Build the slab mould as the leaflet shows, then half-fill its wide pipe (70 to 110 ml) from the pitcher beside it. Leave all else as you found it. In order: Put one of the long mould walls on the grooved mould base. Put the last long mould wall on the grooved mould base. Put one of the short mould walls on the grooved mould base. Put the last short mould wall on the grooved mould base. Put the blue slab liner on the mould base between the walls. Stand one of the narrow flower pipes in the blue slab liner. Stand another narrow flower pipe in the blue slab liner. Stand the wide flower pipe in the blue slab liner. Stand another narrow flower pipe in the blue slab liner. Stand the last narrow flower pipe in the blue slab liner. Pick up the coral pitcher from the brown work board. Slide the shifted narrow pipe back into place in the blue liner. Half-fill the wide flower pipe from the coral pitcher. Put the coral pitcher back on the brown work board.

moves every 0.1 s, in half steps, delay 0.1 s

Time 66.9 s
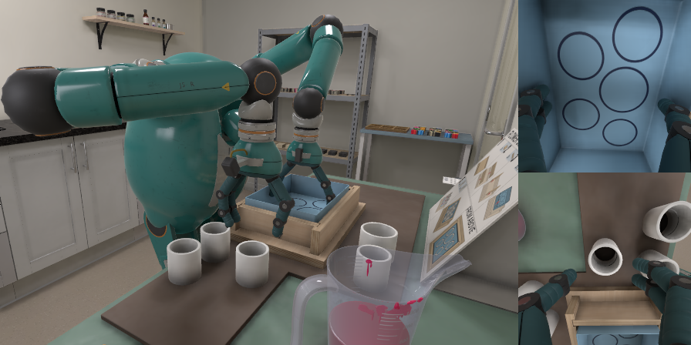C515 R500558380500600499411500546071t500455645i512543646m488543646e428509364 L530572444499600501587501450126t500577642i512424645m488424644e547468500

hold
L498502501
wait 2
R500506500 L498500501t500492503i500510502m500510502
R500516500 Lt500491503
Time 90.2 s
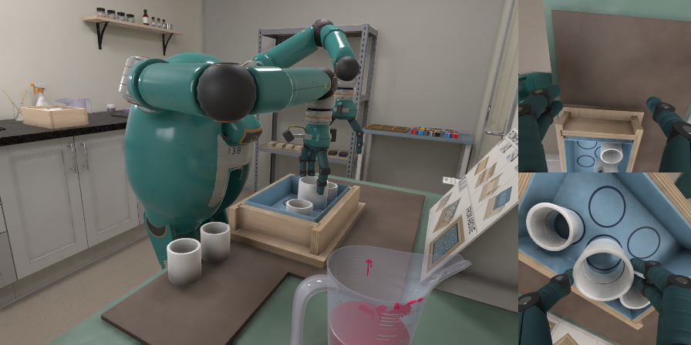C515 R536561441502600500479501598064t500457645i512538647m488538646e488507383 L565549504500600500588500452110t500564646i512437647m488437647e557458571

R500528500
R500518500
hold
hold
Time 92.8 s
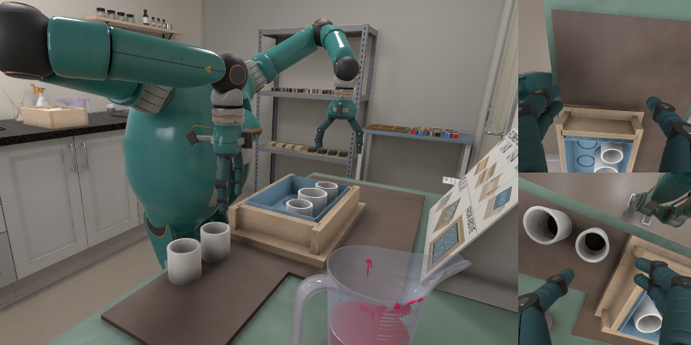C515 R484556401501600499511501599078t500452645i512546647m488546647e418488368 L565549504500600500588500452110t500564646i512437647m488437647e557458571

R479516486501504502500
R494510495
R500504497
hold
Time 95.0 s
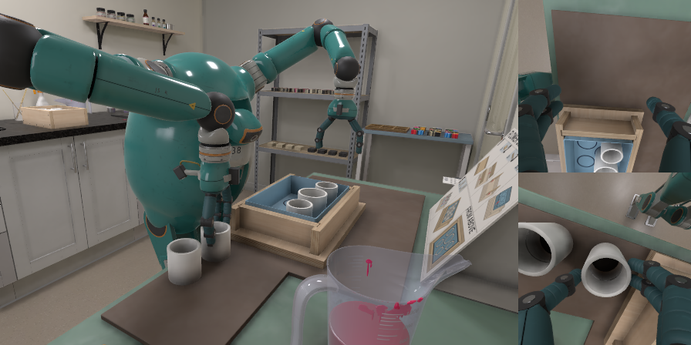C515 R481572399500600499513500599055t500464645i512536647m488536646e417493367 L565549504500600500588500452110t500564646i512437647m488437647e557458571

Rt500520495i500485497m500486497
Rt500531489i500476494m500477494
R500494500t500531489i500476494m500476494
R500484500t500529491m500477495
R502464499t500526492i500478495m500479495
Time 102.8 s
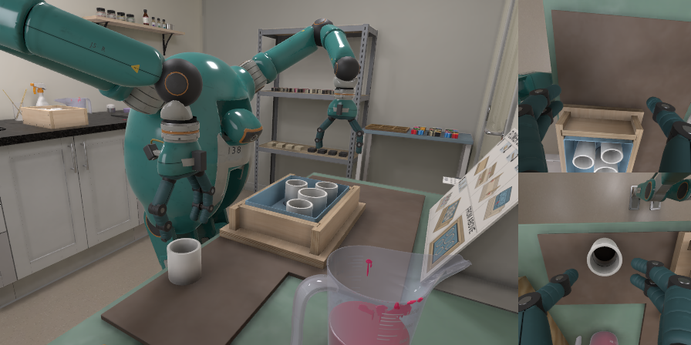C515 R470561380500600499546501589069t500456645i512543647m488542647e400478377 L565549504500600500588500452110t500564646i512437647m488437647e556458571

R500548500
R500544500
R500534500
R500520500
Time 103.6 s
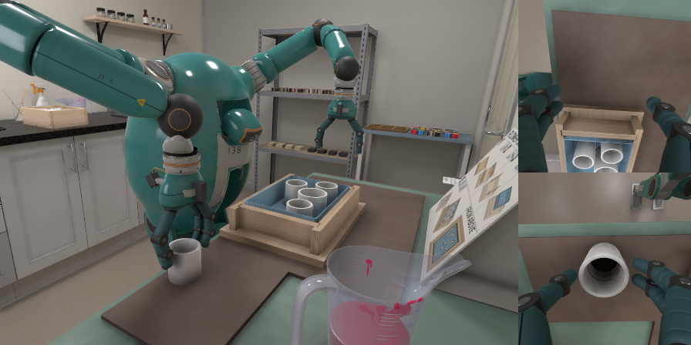C515 R470572380500600499546501589070t500456645i512543647m488543647e403482374 L565549504500600500588500452110t500564646i512437647m488437647e556458571

Rt500509500i500492500m500492500
Rt500504500i500497500m500497500
Rt500515498i500489499m500489499
Rt500505500i500495500m500495500
Rt500505500i500495500m500495500
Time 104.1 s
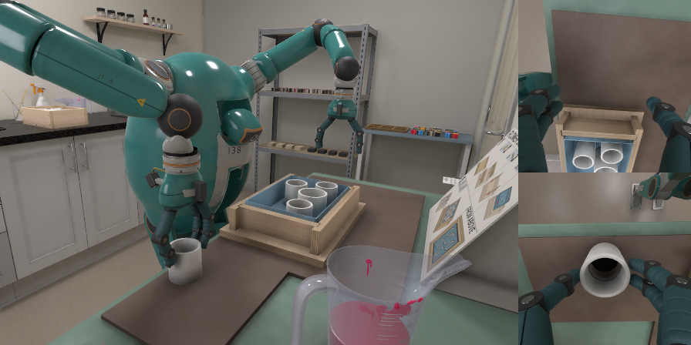C515 R470572380500600499546501589054t500465645i512536646m488536646e403482374 L565549504500600500588500452110t500564646i512437647m488437647e556458571

Rt500507499i500494499m500495499
Rt500521495i500484497m500485497
Rt500532489i500475494m500476494
R500494500t500530490i500476494m500477495
R500484500t500528491
R500464500t500525493i500479496m500480496
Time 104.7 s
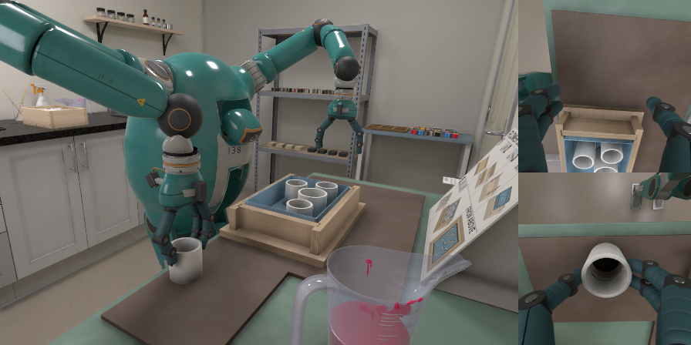C515 R470572380500600500546501589050t500467645i512535646m488534646e403481375 L565549504500600500588500452110t500564646i512437647m488437647e556458571

R500442500t500523493i500480496m500482496
R502420499t500521494i500482496m500483497
R503404500t500520495i500483497m500484497
R512406513
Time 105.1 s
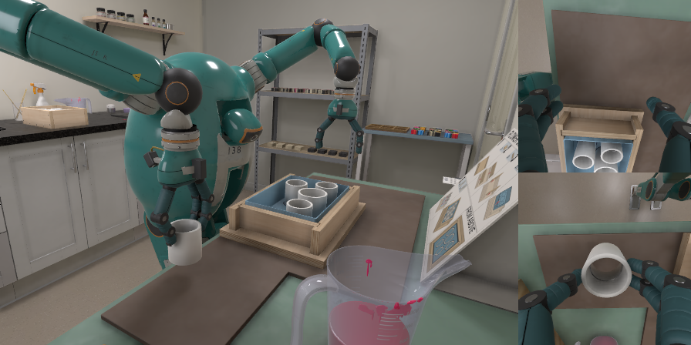C515 R470558380500600499546501589051t500467645i512535646m488534646e398476379 L565549504500600500588500452110t500564646i512437647m488437647e556458571

R529424536t500519495
R547454560i500484497m500485497
R560480575
R566496583e597538450
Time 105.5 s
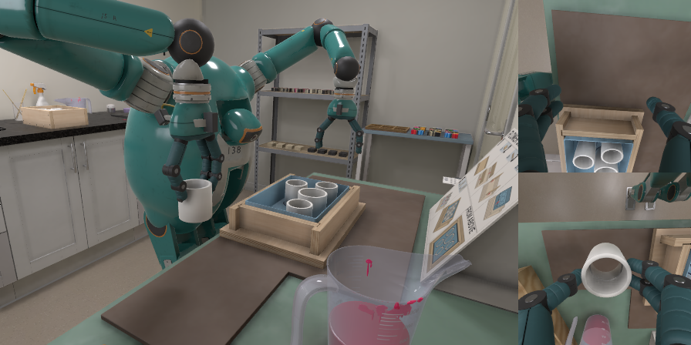C515 R477544389500600499546501589051t500467645i512535647m488534646e407480373 L565549504500600500588500452110t500564646i512437647m488437647e556458571

R566500585
R566500585
R566500585
R566502585
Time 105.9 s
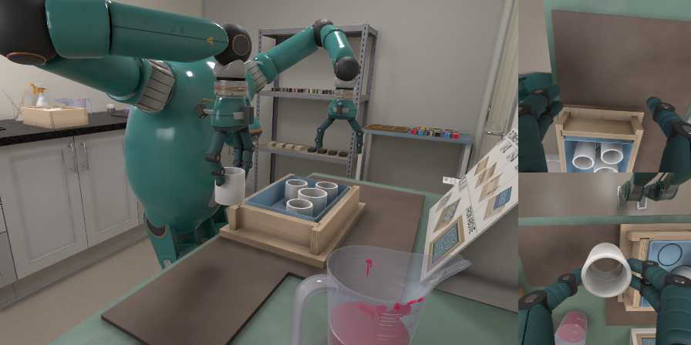C515 R491544407500600499546501589051t500467645i512535647m488534646e434488366 L565549504500600500588500452110t500564646i512437647m488437647e557458571

R566502585
R565500584e629512519
R566500583e621504532
R560504577
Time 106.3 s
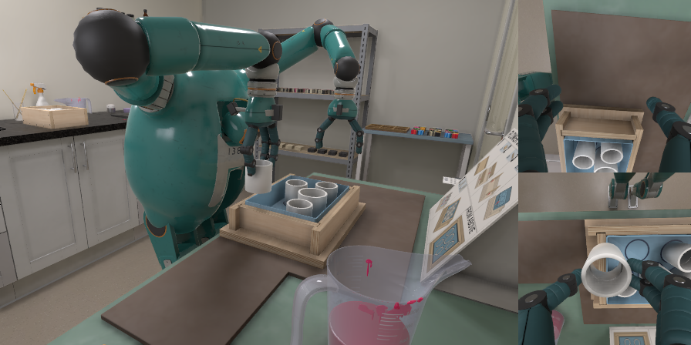C515 R506544425500600499546501589051t500467645i512535647m488534646e462491369 L565549504500600500588500452110t500564646i512437647m488437647e557458571

R550510567
R535518547
R518522524
R506518508
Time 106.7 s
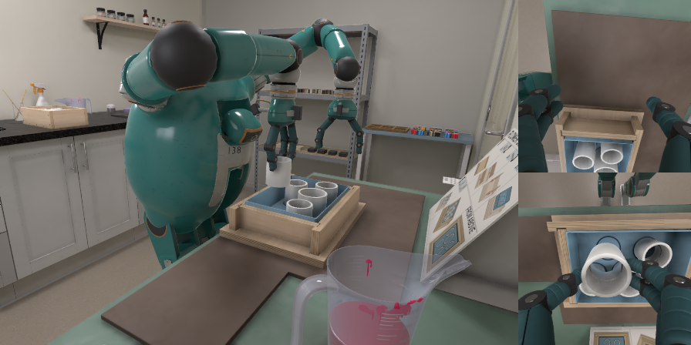C515 R515546438500600499546501589051t500467645i512535647m488534646e476494376 L565549504500600500588500452110t500564646i512437647m488437647e557458571

R500510500
hold
hold
hold
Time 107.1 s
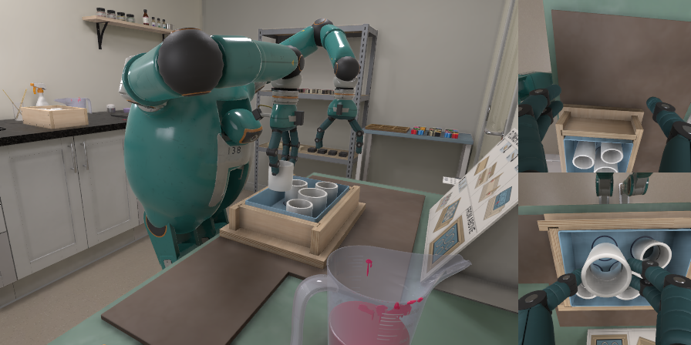C515 R516548438500600499546500589051t500467645i512535647m488534646e476495375 L565549504500600500588500452110t500564646i512437647m488437647e556458571

R499508498
R499516498
R499530498
R499544498
R499552498
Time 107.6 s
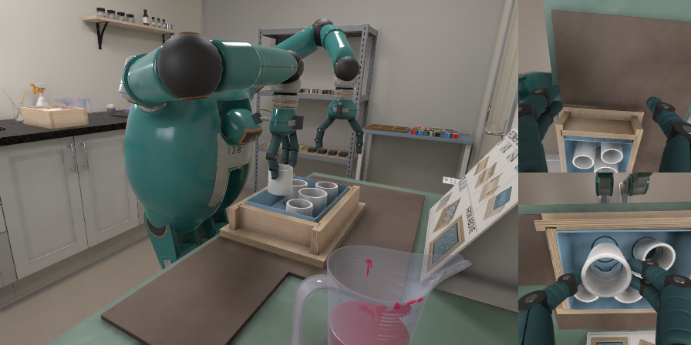C515 R515553438500600500546500589051t500467645i512535647m488534646e476498375 L565549504500600500588500452110t500564646i512437647m488437647e556458571

R499554498
R500546500
R500538500
R500526500
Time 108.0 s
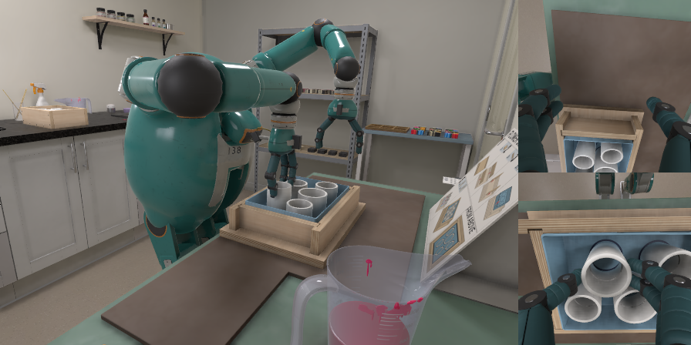C515 R515564438500600500546500589051t500467645i512535647m488534646e476505375 L565549504500600500588500452110t500564646i512437647m488437647e556458571

R500518500
R500508500
hold
hold
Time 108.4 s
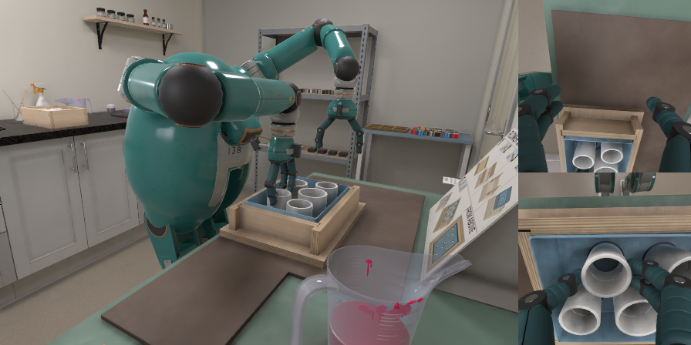C515 R515567438500600500546500589051t500467645i512535646m488534646e476506375 L565549504500600500588500452110t500564646i512437647m488437647e556458571

Rt500514497i500488498m500489498 Lt500495500i500504500m500504500
R500500500t500505500i500496500m500496500 Lt500494501i500504501m500503501
R500498500t500499500i500501500m500501500 Lt500483501i500512502m500512502
R500496500t500498500i500502500m500502500 Lt500499500i500503500m500502500
R500488500t500497500i500503500m500503500 Lt500490501i500510501m500510501
R502476499t500497500i500504500m500504500 Lt500507499i500497499m500497499
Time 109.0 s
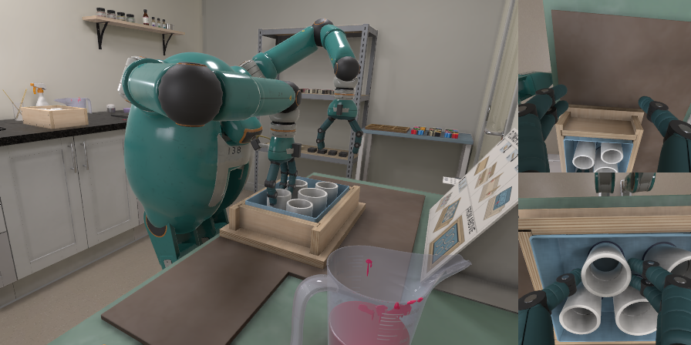C515 R515566438500600500546500589055t500464645i512537647m488536646e476505375 L565549504500600500588500452092t500554647i512445648m488445648e557458571

R501456494498502497500t500487500i500512500m500512500 Lt500497500i500503500m500504500
R502446483494504495500t500480500i500519500m500519500 Lt500507499i500495499m500495499
R505462459487508490500t500476500i500524500m500525500 Lt500504499i500496499
R509488436481512482500t500478500i500520500m500520500 L499500498
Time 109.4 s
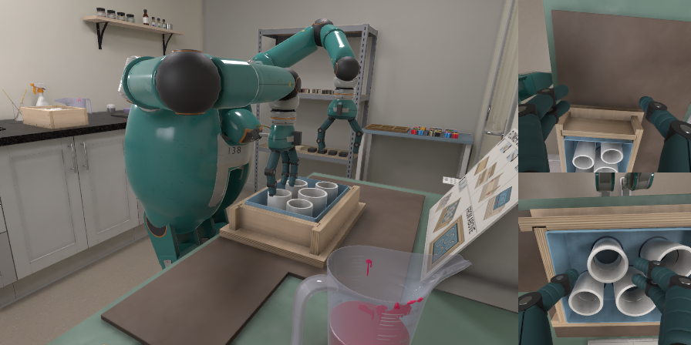C515 R516557435503600496548502588085t500449646i512551647m488551647e473499374 L565549504500600500588500452094t500556647i512445647m488445647e556458571

R511502424478516477500i500515499m500515499 L496500488
R510508423475516476500t500490499 L488500474
R511510424475514476500t500494500m500504500 L480500453
R512510426478514477500t500497500i500501500e462494486 L471500434
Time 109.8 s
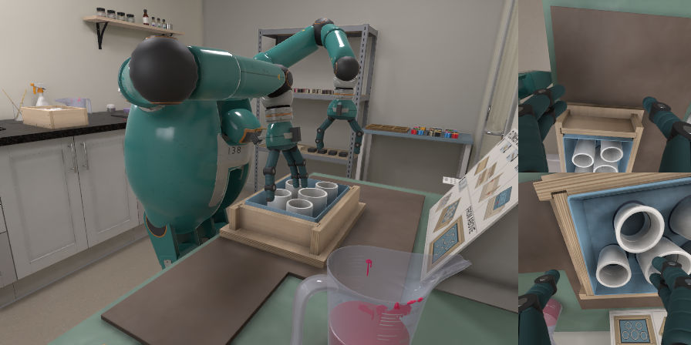C515 R518558419518596479558507581122t500430645i512569647m488569646e465498370 L563549500500600500588500452099t500559646i512442647m488442647e558457565

R511510424478516477500 L464500417
R511508424475516476500t500501500 L460500405
R511510424475514476500 L458500399e496492394
R511510424476514478500 L457500402e489494398
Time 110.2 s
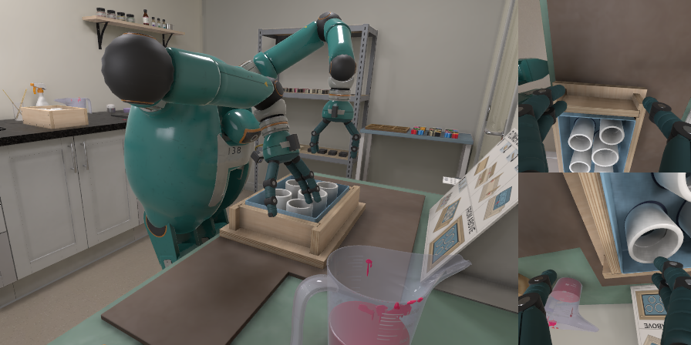C515 R521559402531586460569509572124t500429646i512570647m488570647e457499367 L556549482500600500588500452100t500559646i512442647m488442647e558455545

R511512424476516478500 L462500411e486498411
R513510423475516476500 L467500425
R513510423475516476500 L478500447
R514510425477514475500 L486500468
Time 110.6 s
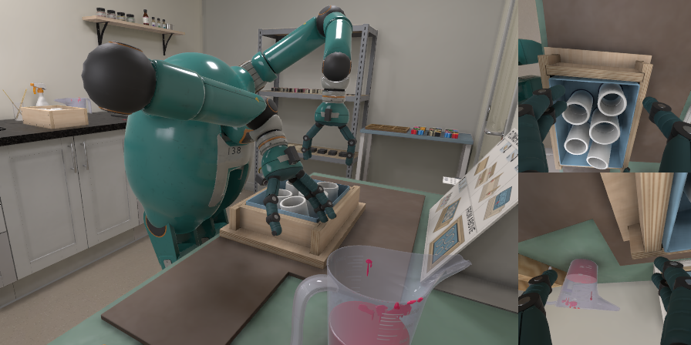C515 R524561385539572442578508562124t500429646i512570647m488570647e452502366 L548549464500600500588500452100t500559646i512442647m488442647e555455528

R514510428477514475500 L494500485
R512510429476514478500 L498500494
R511510434478512481500
R510510443482510483500
